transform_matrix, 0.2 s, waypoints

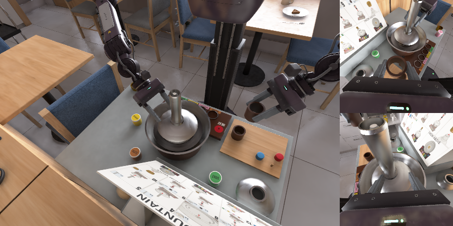R 484 -33 939, 15 76 -64, 98 -20 0, 68. L 385 248 1003, 39 -59 -71, -83 -55 0, 51. Base. Camera 802 230 1455, -49 -37 -79, -52 85 -8
right matrix: 0.127 0.980 0.152 0.484 0.624 -0.198 0.756 -0.033 0.771 -0.001 -0.636 0.939; gripper: 0.068
left matrix: 0.391 -0.835 0.388 0.385 -0.589 -0.551 -0.591 0.248 0.707 0.003 -0.707 1.003; gripper: 0.051
base: 0.000 0.000 0.000

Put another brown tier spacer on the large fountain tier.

right matrix: 0.226 0.935 0.271 0.524 0.595 -0.353 0.721 -0.053 0.771 -0.002 -0.637 0.962
left matrix: 0.349 -0.869 0.350 0.416 -0.613 -0.494 -0.616 0.213 0.709 0.000 -0.706 1.044; gripper: 0.039
